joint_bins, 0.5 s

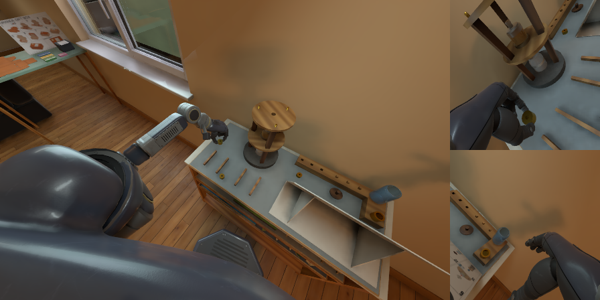R joints 86 57 -37 82 61 -95 -30, 392 -572 301, 0 0 -100, 100 0 0, 96, tips 15 -12 123, 21 106 124, 4 106 125, -13 107 122, -28 104 102. L joints 64 51 -80 88 67 -62 -28, 518 233 140, 0 0 -100, -74 68 0, 10, tips 15 -28 124, 15 -63 125, 6 -44 67, -10 -40 60, -21 -40 54. Torso joints 654. Base. Head 23 55. Camera 99 28 724, 53 23 -82, 39 -92 0

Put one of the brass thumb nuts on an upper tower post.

128 128 128 128 128 128 128 255 128 128 128 128 128 128 128 128 128 128 128 128 128 128 128 111 174 163 147 155 89 165 0 128 128 128 128 128 128 128 128 125 128 127 127 128 127 127 128 128 128 128 128 128
